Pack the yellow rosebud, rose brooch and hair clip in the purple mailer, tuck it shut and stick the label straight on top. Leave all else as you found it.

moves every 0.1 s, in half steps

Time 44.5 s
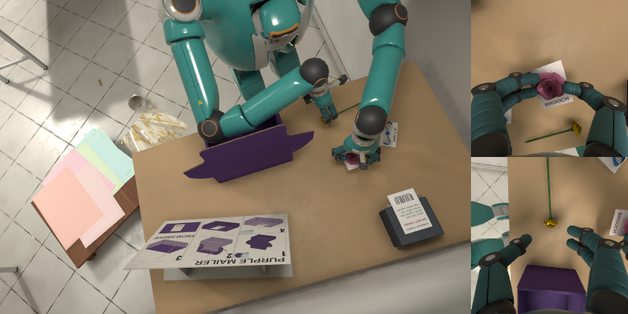C569 R528728365518598509542500409055t500463645i512535646m488535646e448690338 L548741323498599489401499511034t500528630i512479631m488475631e570682402

R507542500500498500500
R508558502
R508566502500498500500
R508562502
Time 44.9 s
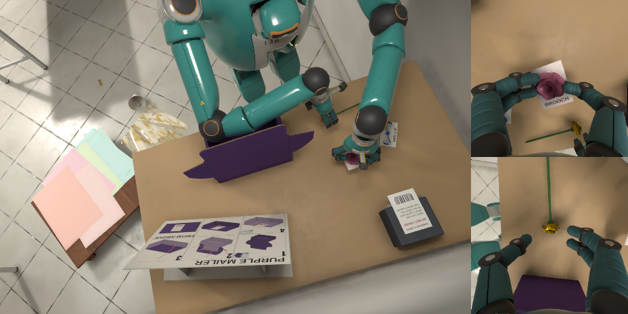C569 R530739365518598509543500410055t500463645i512535646m488535646e448695341 L548741323498599489401499511034t500528630i512479631m488475631e570682402

R507552503499498498500
R504542502
R504532502
R503524501
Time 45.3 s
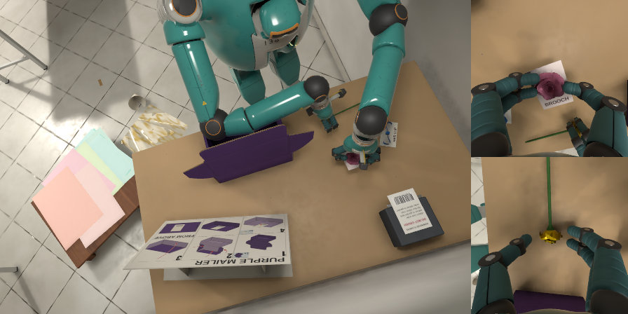C569 R531748366519598509544500410055t500463645i512535646m488535646e447698343 L548741323498599489401499511034t500528630i512479631m488475631e570682402

R501516502
R501512502
hold
R500502500
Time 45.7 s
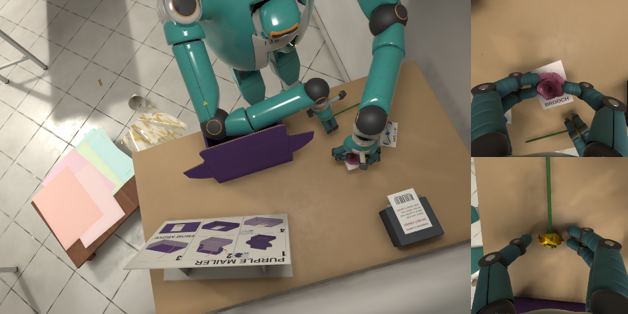C569 R531751366519598509544500410055t500463645i512535646m488535646e447699344 L548741323498599489401499511034t500528630i512479631m488475631e570682402

hold
hold
R500504500
R500508500
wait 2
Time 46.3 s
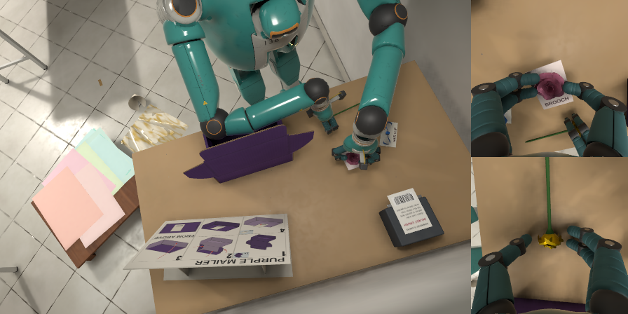C569 R531751366519598508544499410055t500463645i512535646m488535646e447700344 L548741324498599489401499511034t500528630i512479631m488475631e570682402

R498496501t500504500i500496500m500497501
R498488501t500505500i500495500m500496501
R500488500
Rt500505500i500495500m500495500
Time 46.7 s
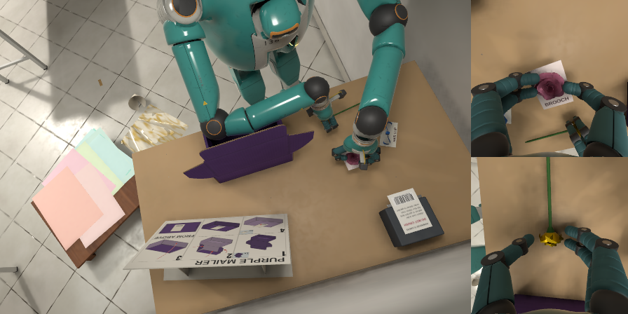C569 R531749366519598509544499410047t500467645i512531646m488531647e447699344 L548741323498599489401499511034t500528630i512479631m488475631e570682402

R500498500t500505500i500495500m500495500
Rt500505500i500495500m500495500
Rt500505500i500495500m500495500
Rt500505500i500495500m500495500
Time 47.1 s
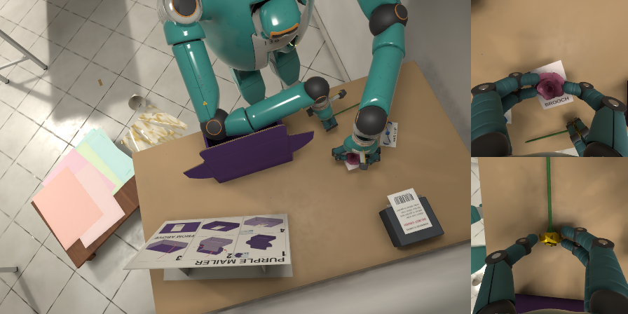C569 R531749366519598509544500410035t500474645i512525646m488526647e447699344 L548741323498599489401499511034t500528630i512479631m488475631e570682402

Rt500505500i500495500m500495500
Rt500505500i500495500m500495500
Rt500499500i500495500m500499500
Rt500499500i500495500
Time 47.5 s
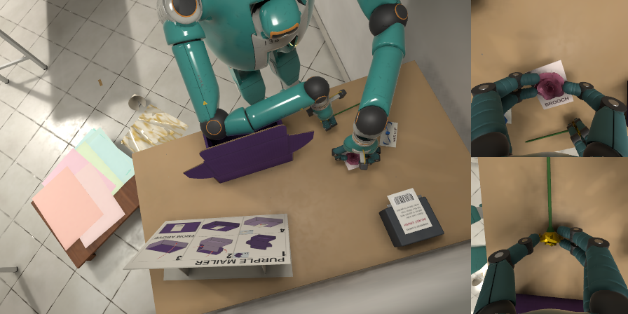C569 R531749366519598509544500410029t500475646i512519646m488524647e447699344 L548741323498599489401499511034t500528630i512479631m488475631e570682402

Ri500495500
Ri500495500
R500500500t500501500i500499500m500499500 L500498500
R500496500t500504499i500499499m500497499 L498486501496500501500
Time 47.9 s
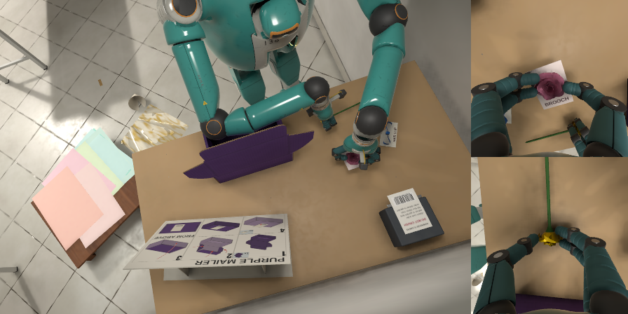C569 R531749366519598509544500410028t500475646i512517647m488523647e447699344 L548740323498599489401499511034t500528630i512479631m488475631e570682402

R500488500 L497470502488500501500
R499474498t500504499i500498499m500497499 L495450503484498501500
R494460499501502497500 L493432507478498503500
R484442494502502492500e475478481 L491416511473498504500
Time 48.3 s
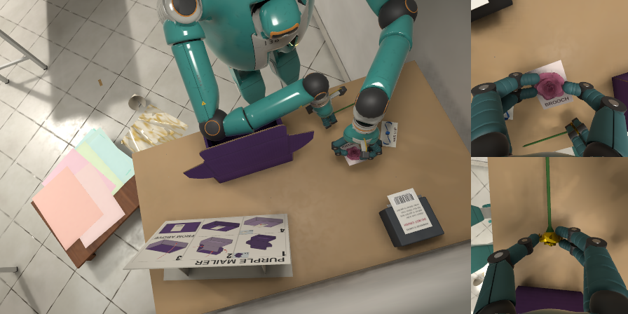C569 R530743366521597509543499410027t500476645i512517646m488522646e447697342 L547728324497597475401500510034t500528630i512479631m488475631e576682406

R476428490501502484500 L489408515473498504500
R470418482501504477500 L485404517475498503500
R468420478501504473500 L484406523475498503500e535484519
R476424475499502474500t500504499i500497499 L483406529478498503500
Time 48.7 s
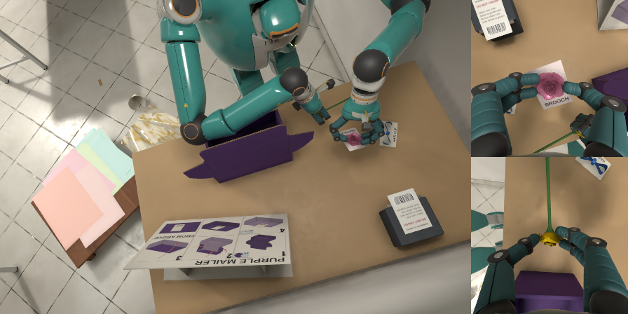C569 R524725362537592509540492409027t500476645i512517646m488522646e435693338 L544707328496590456400500508034t500528630i512479631m488475631e585680411

R485438479496500481500m500497499 L483406531479498505500
R496456483495500486500 L485410535481500504500
R500472490496500491500i500498500 L484410537483500504500
R501486494m500498500 L483410539485498503500
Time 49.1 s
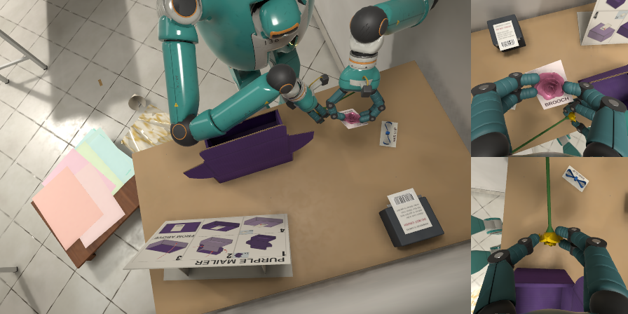C569 R524717359546589506539486409026t500476645i512517646m488522646e429690336 L540687335494583444400498508034t500528630i512479631m488475631e589677414

L481414540487498502500
L484426537489500502500e509470496
L487438531491500504500e511470498
L491458523494500502500e509472499
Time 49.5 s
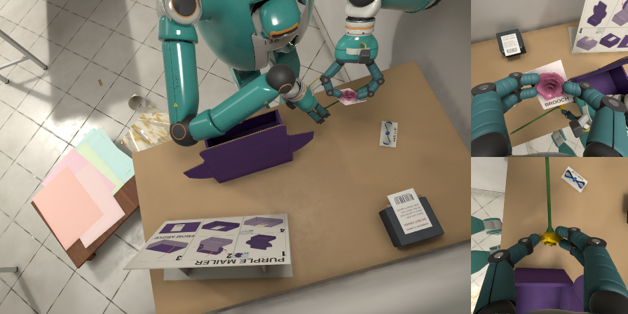C569 R524716358546589506539486409027t500476645i512517647m488523647e428689336 L537672342493578437400497507034t500528630i512479631m488475631e591671413

L495474513496500501500e509478499
L497488507e504486499
hold
hold
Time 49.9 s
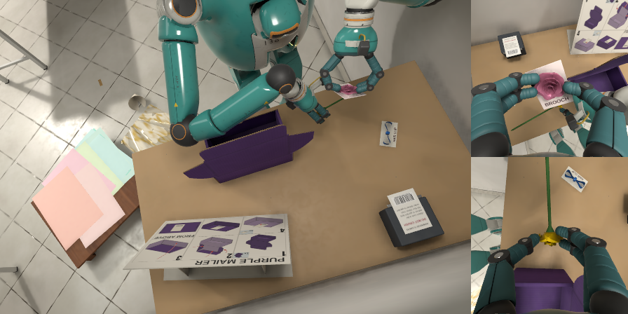C569 R524716358546589506539486409027t500476645i512517647m488523647e429690336 L536670344493577436400497507034t500528630i512479631m488475631e593668413

hold
B499499499
B496496496
B490490491
L496498501 B484484484
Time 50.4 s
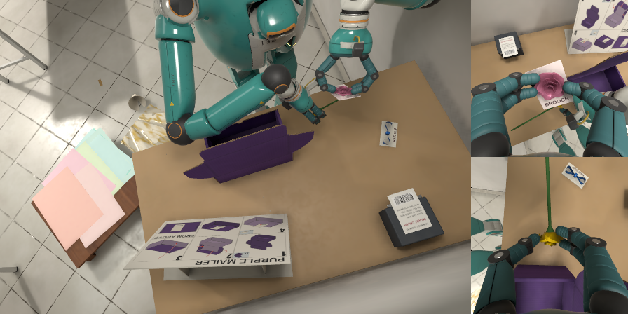C569 R519717358546589505538486408027t500476645i512517647m488523647e425690338 L532670343491577437400496509034t500528630i512479631m488475631e590668412

B478478478
B473473474
B469469470
B467467468
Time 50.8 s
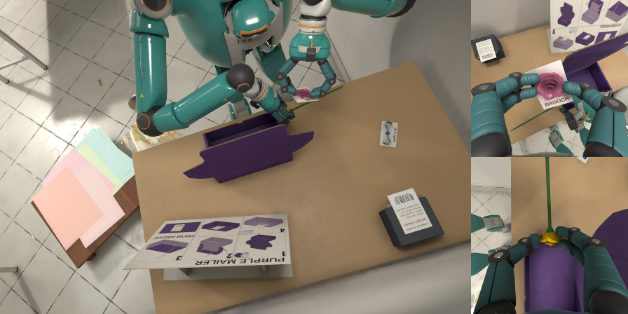C569 R495717360546589502530486406027t500476645i512517647m488523647e402690346 L506670344486577438402497517034t500528630i512479631m488475631e572668408

B466466467
B465466467
B466467467
B469470469
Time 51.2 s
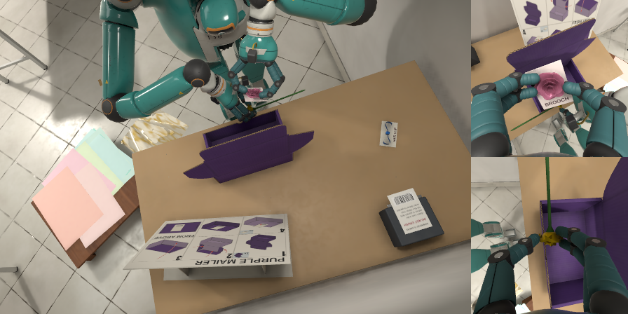C569 R467716365546589497521486403027t500476645i512517647m488523647e373690360 L476670348480577439404497527034t500528630i512479631m488475631e548668405

B473473473
B477477478
B482482483
B489489489
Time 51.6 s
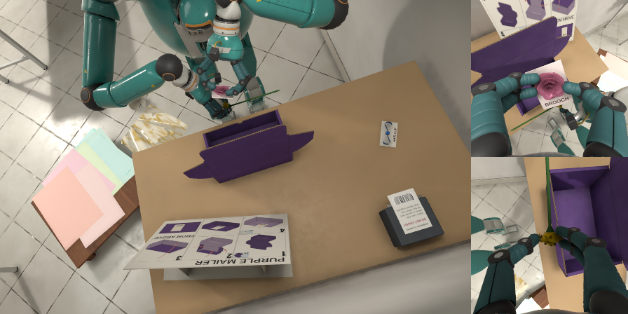C569 R449716369546588494514486402027t500476645i512517647m488523647e353690372 L457670352477577440406497533034t500528630i512479631m488475631e531668404

B495495495
hold
hold
hold
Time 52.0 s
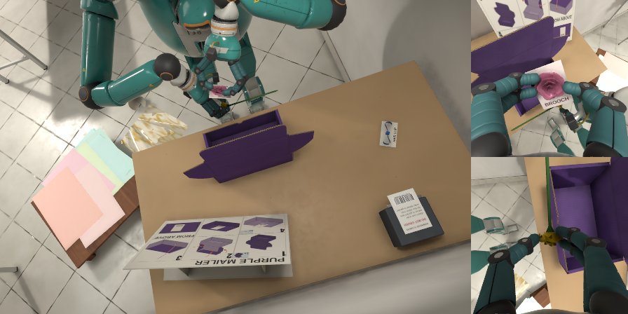C569 R449717369546589494514486402027t500476645i512517647m488523647e351690373 L457670352476577441406497533034t500528630i512479631m488475631e529668404

R498500501
hold
hold
Rt500503499i500497498m500497499 L511506502
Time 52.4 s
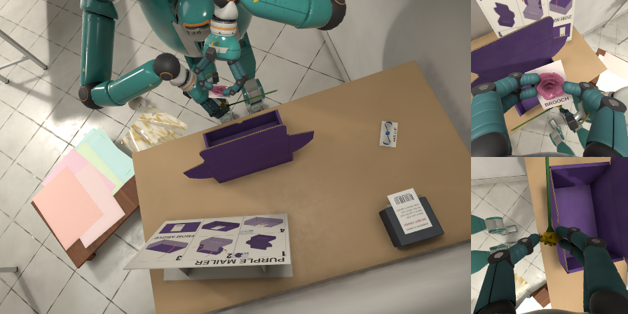C569 R448717369546589494514486402027t500476645i512517647m488523647e351690373 L457670352476577441406497533034t500528630i512479631m488475631e529668404

R499500498 L522514507
R499500491 L538526513
R498502480499498503500 L554538519500502500500
R497506461502498506500 L569550523502502499500
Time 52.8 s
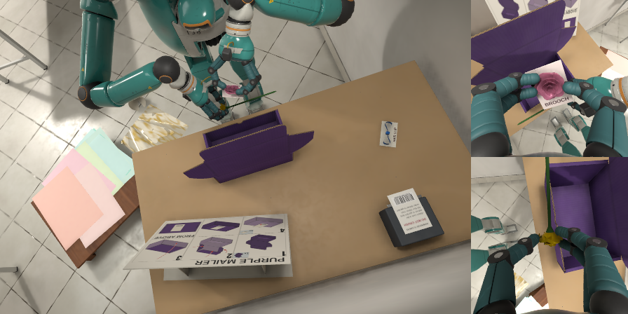C569 R448717366545589494515486402026t500476645i512517646m488522646e351689373 L466676355476577441406497534034t500528630i512479631m488475631e536673410

R497508446503496508500 L579556526
R496510430505494511500 L581562526503500498500
R496512420506494515500 L580562528506500498500
R495512416505492518500 L577562527506498498500
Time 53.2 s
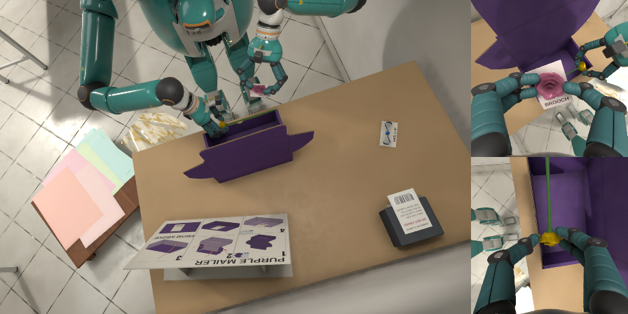C569 R447719351537593499520492402026t500476645i512517646m488522646e354685369 L483689361477579443406497534034t500528630i512479631m488475631e549681427

R495512419506492520500 L577566527507496495500
R496508427506492520500 L574570529508494494500
R496506437504494519500 L569568530510494493500e533506577
R497504453503496515500 L560564527510492493500e526502562
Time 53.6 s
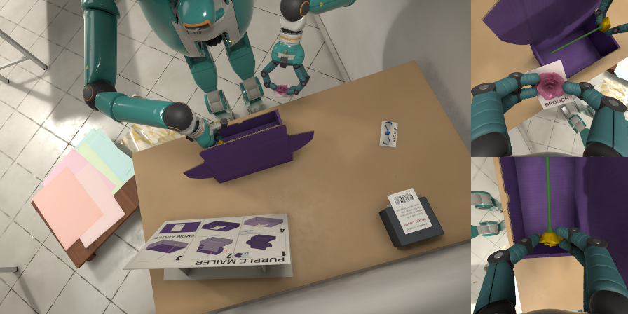C569 R446721336523597505526499404026t500476645i512517646m488522646e365678364 L499704368483583447404499530034t500528630i512479631m488475631e557685445

R498504472501496509500 L548556523511492495500
R496504488501498504500 L531542517511494495500
L520524511507494495500
L508514504
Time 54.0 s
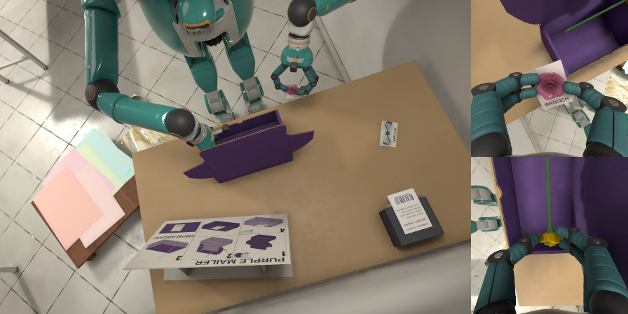C569 R446722334520598506528500404026t500476645i512517646m488522646e368676363 L505712371488587451403500525034t500528630i512479631m488475631e559685452

hold
L500500500
hold
R500502500
R502514499
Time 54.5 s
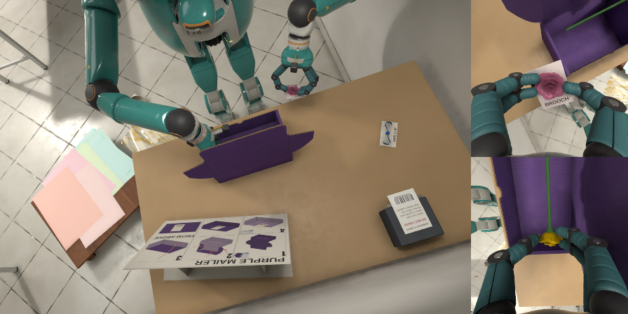C569 R446722334520598506528500404026t500476645i512517646m488522646e368676363 L505712371488587451403500525034t500528630i512479631m488475631e559686453

R502528499t500504499i500498500
R500550500
R500568500
R500582500
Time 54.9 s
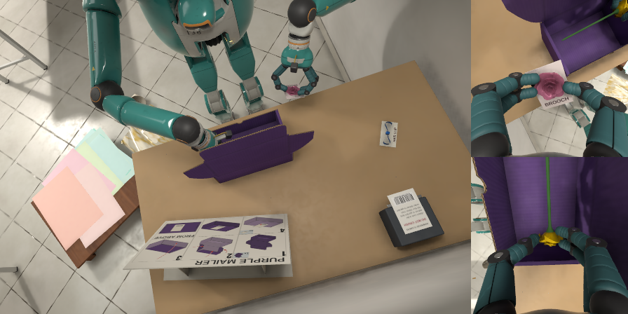C569 R446734334520598506527500404026t500476645i512517646m488522646e368681365 L505712371488587451403500525034t500528630i512479631m488475631e559686453

R500584500
R500570500
R500550500
R501530502
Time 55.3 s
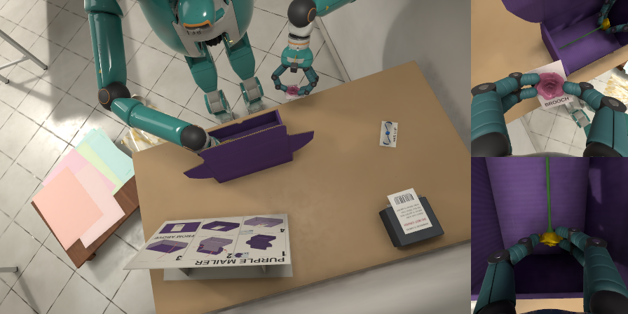C569 R446747334520598506527500404026t500476645i512517646m488522646e370687368 L505712371488587451403500525034t500528630i512479631m488475631e559686453

R500516500
R499506498
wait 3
Rt500502500i500499500m500499500
Rt500501500i500499500m500499500
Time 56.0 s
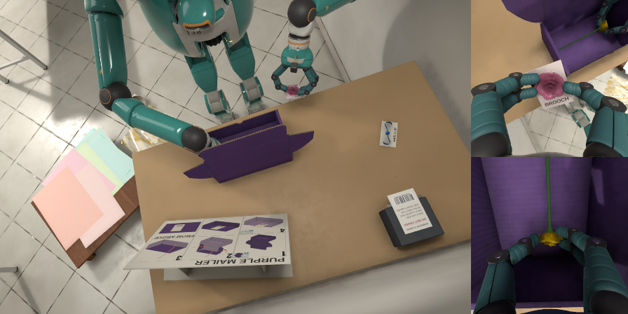C569 R446749334520598506527500404027t500476645i512517646m488522646e370688368 L505712371488587451403500525034t500528630i512479631m488475631e559686453

Rt500498500i500502500m500502500
Rt500497500i500503500m500503500
Rt500496500i500504500m500504500
Rt500494500i500511500m500507500
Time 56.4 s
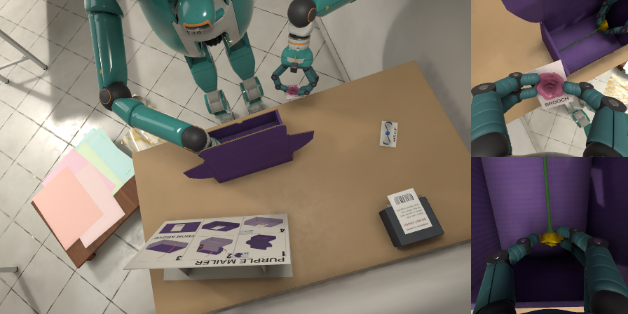C569 R446749334520598506527500404032t500473646i512520646m488525647e370688368 L505712371488587451403500525034t500528630i512479631m488475631e559686453

Rt500496500
Rm500503500
hold
hold
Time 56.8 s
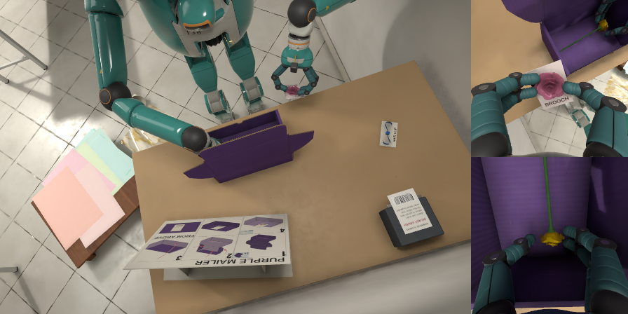C569 R446749333520598506527500404043t500469646i512529646m488530647e370688368 L505712371488587451403500525034t500528630i512479631m488475631e559686453

Ri500501500
hold
L496502498
L485504493
R500496500 L470508484498500501500
R498492501 L452510477496502501500
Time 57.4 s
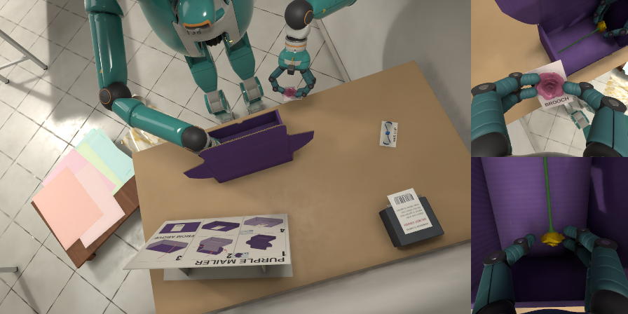C569 R446748334520598506527500404044t500469646i512530646m488530647e370688368 L502713370487586451403500525034t500528630i512479631m488475631e558687450

R497478499 L437514468
R496462498 L424516460498500501500
R494444499 L417516457
R493428500e484464484 L413516458
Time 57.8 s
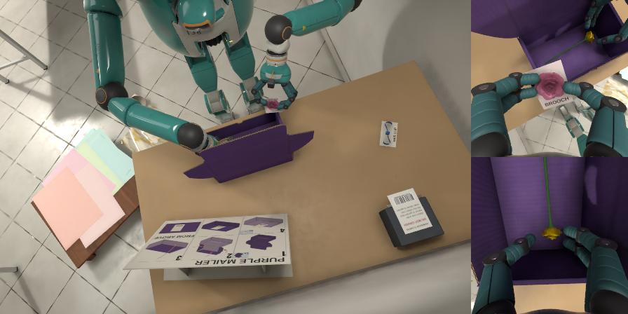C569 R445741333520598506527500404044t500469646i512530646m488530647e368685367 L487716361487586450403500525034t500528630i512479631m488475631e547693436

R486418505501500497500 L411518459503498501500
R476418514502500492500 L412518461504498499500
R466430528503502483500 L418516466506500498500e432500440
R454440539506502477500 L426514471506500498500e439496447
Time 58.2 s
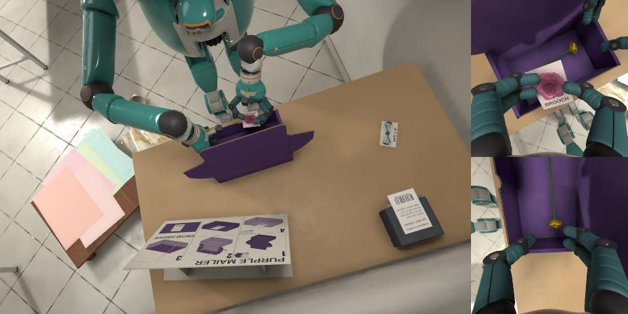C569 R441724336526596506527499404044t500469646i512530646m488530647e359679366 L468720353488587453403500525034t500528630i512479631m488475631e532696422

R452450543505502475500 L442512479e449498462
R455466541505502475500 L459512487502498499500
R469474529502502479500 L480502492
R483486517504502488500 L493502497
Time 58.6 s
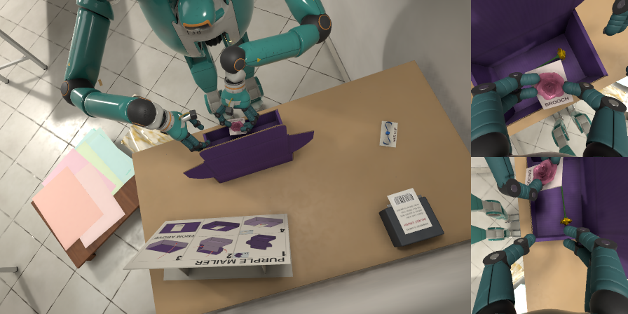C569 R432715344543590508525497403044t500469646i512530646m488530647e342681372 L459722349489588454403500524034t500528630i512479631m488475631e524696416

R493492507503500493500
L500500500
hold
hold
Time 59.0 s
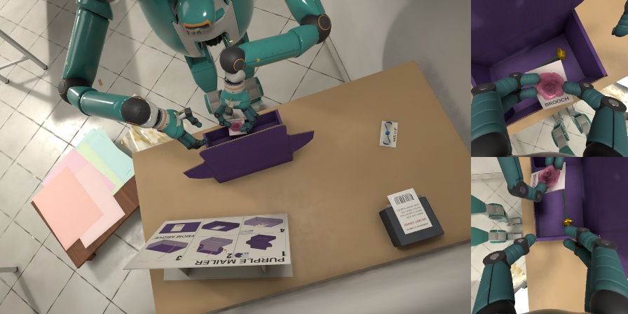C569 R431714345546589509525497403044t500469646i512530646m488530647e340681373 L459722349489588454403500524034t500528630i512479631m488475631e524696416

L498508494504500499500
L498518487509500499500
L496534481512500496500
L495550479518500495500
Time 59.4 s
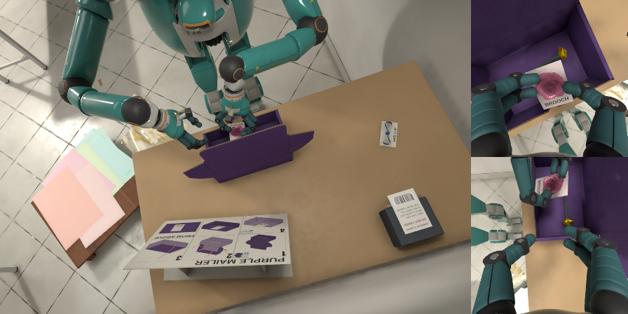C569 R431714345546589509525497403044t500469646i512530646m488530647e340681373 L459728347490591461403500524034t500528630i512479631m488475631e522696414

L494568480523500494500
L495576482524500493500
L498574489523500494500
L499566496518500495500
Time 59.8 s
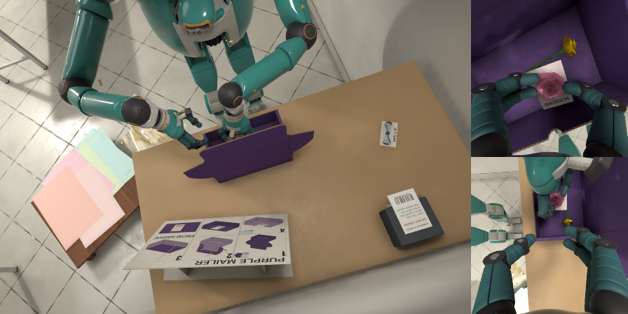C569 R431714345545589509525497403044t500469646i512530646m488530647e340681373 L458744344494597477403500524034t500528630i512479631m488475631e513696411

L500552500511500498500e483502497
L500538500506500498500
L502522499
L500514500
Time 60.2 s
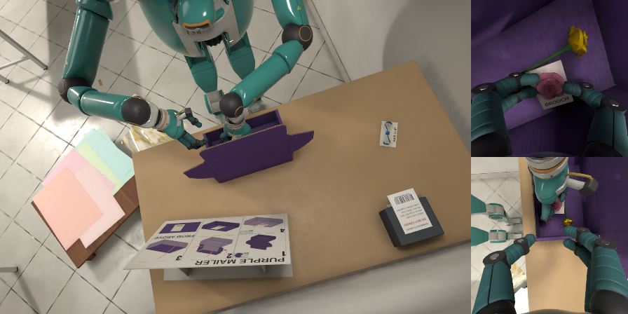C569 R431714345545589509525497403044t500469646i512530646m488530647e340681373 L458751344496598482403500524034t500528630i512479631m488475631e510697410

hold
hold
hold
Rt500503500i500499500m500498500 L500500500t500498500i500501500m500502499
Rt500505499i500497500m500496500 Lt500499500i500501500m500501500
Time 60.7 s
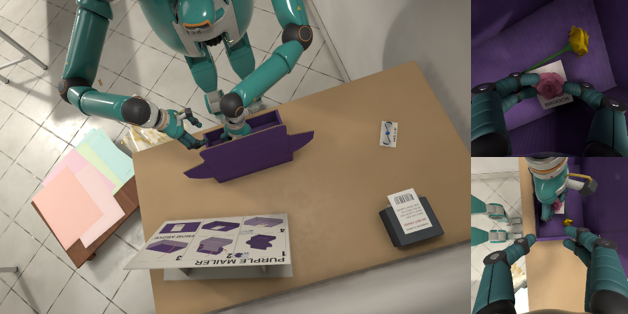C569 R431714345546589509525497403042t500470646i512529646m488529647e340681373 L458751344496598481403500524034t500528630i512478631m488475630e510697410

Rt500502500i500499500m500498500 Lt500502500i500498500m500498500
Ri500499500 Lt500503500i500497500m500497500
Lt500504500i500495500m500496500
Rt500499500 Lt500504500i500492500m500495500
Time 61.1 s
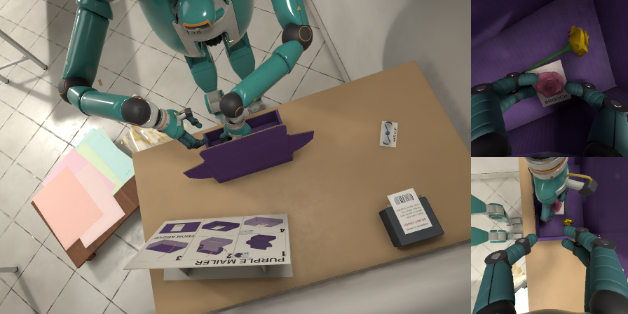C569 R431714345546589509525497403039t500472646i512528646m488527647e340681373 L458751344496598481403500524041t500531630i512475631m488472631e510697410

Lt500502500m500497500
hold
hold
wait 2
L500498500
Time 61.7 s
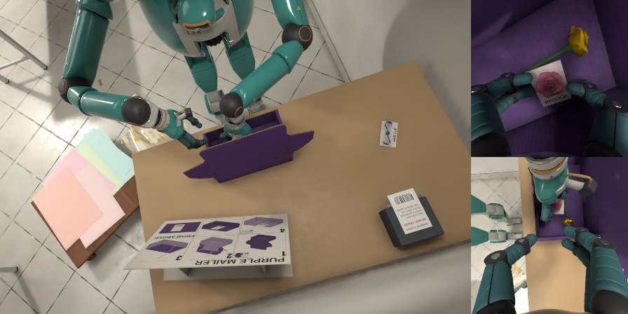C569 R431714345546589509525497403040t500471646i512528646m488527647e340681373 L458751344496598481403500524046t500533630i512469631m488469631e510697410

L500494500
L501486502
L501470504497500502500
L502450506491500504500
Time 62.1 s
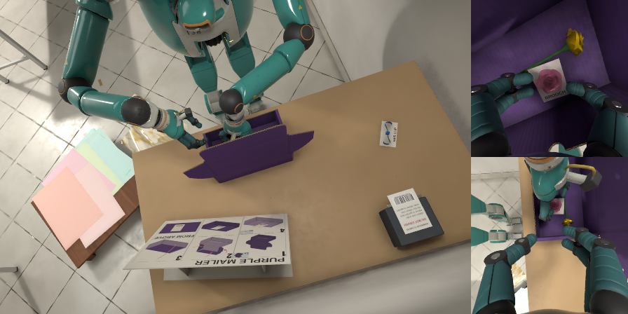C569 R431714345546589509525497403040t500471646i512528646m488527647e340681373 L458746344495598479403500524046t500533630i512469631m488469631e512697410

L506434508485500503500
L511424509479498505500
L525424512477496506500
L546436510480494506500e559492522
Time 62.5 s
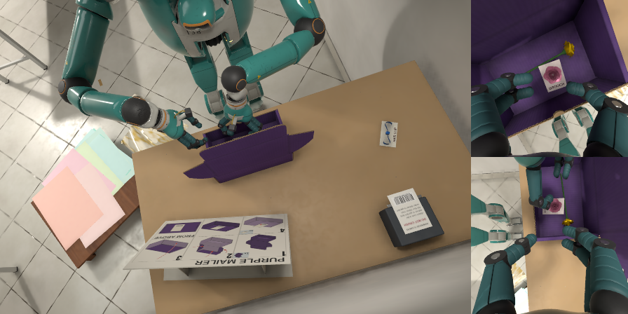C569 R431714345546589509525497403040t500471646i512528646m488527647e340681373 L462730346492593465402500522046t500533630i512469631m488469631e520696413

L567456510486490505500
L588474508489486502500
L601486508492484503500
L605494508494484502500
